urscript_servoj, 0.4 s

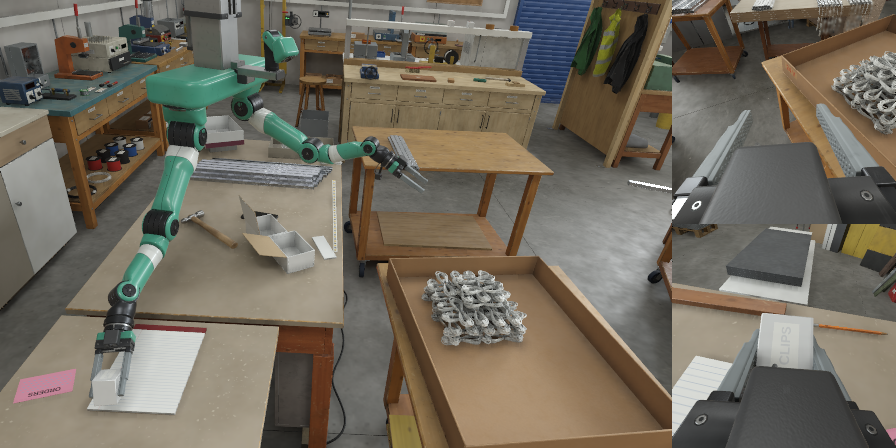R joints 80 42 35 48 -21 -53, 175 -835 76, 40 -80 -44, -90 -44 -1, 50. L joints 0 57 55 1 -50 0, 718 199 280, 88 -1 -47, 0 -100 0, 80. Torso joints 327. Base. Camera 843 -1360 955, -24 84 -49, 95 31 7
servoj([1.3985, 0.7256, 0.6180, 0.8413, -0.3583, -0.9258]) # right
rq_move(97) # right
servoj([0.0022, 1.0016, 0.9537, 0.0091, -0.8747, -0.0059]) # left
rq_move(0) # left
set_torso([0.327])
set_base([0.000, 0.000, 0.0000])

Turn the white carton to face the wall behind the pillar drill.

servoj([1.3166, 0.6208, 0.9770, 0.1968, -0.7501, -0.2410]) # right
rq_move(100) # right
